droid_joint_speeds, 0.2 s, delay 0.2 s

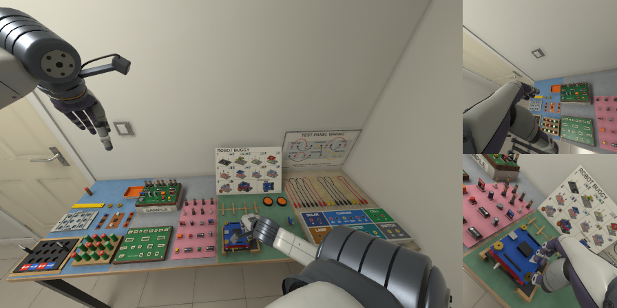R joints -27 34 -3 128 2 -69 47, 362 -324 109, -1 0 -100, 93 -36 -1, 21, tips 15 29 124, 24 64 125, 6 65 125, -10 40 65, -21 39 59. L joints 107 12 -74 78 68 -96 61, 613 -8 589, 0 0 -100, -100 0 0, 96, tips 15 12 123, 21 -106 124, 4 -106 125, -13 -107 122, -28 -104 102. Torso joints 858. Base. Camera 120 -53 787, 65 -50 -57, -61 -80 0

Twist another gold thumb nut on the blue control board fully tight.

[-0.07, 0.09, -0.05, -0.10, 0.05, 0.27, -0.14, 0.78, 0.000, 0.000, 0.000, 0.000, 0.000, 0.000, 0.000, 0.000, 0.000, 0.000, 0.000, 0.000, 0.000, 0.000, 0.000, 0.00, 0.00, 0.00, 0.00, 0.00, 0.00, 0.00, 0.00, 0.000, 0.000, 0.000, 0.000, 0.000, 0.000, 0.000, 0.000, 0.000, 0.000, 0.000, 0.000, 0.000, 0.000, 0.000, 0.000, 0.000, 0.000, 0.00]
